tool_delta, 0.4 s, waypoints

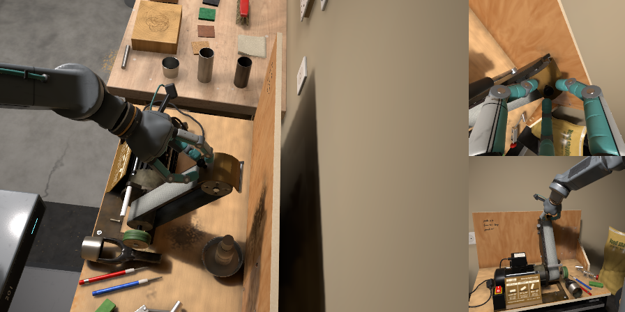R 11 659 416, 78 62 -6, 25 -39 -89, 34, tips 0 -25 147, 22 13 146, -22 12 147. Camera 1015, 10 83 55, 99 -12 0

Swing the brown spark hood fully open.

R499500504500500500490t500505500i496498500m505497500
